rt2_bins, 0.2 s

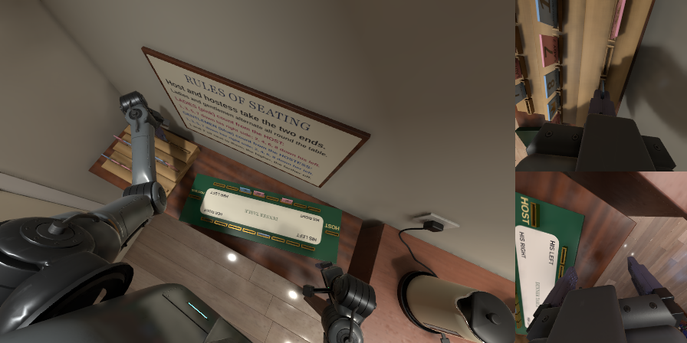R 252 -204 935, 0 0 -100, -69 -73 0, 94. L 373 655 903, 0 0 -100, 99 10 0, 4. Base. Camera 207 31 1672, 31 20 -93, 55 -84 0

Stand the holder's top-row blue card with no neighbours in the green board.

0 128 128 128 128 128 128 0 128 128 128 128 128 128 255 128 128 128
